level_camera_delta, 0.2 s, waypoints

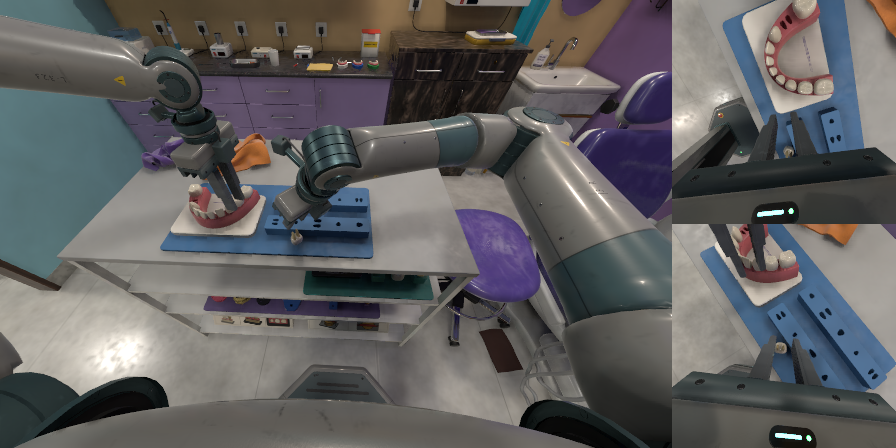R -100 413 354, -36 88 32, 70 3 71, 29. L -245 383 389, 1 100 0, 23 -1 97, 25. Base. Camera 511, 0 77 64, 100 0 0

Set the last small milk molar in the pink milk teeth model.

R499501493502496500500 L500500500 B500500500
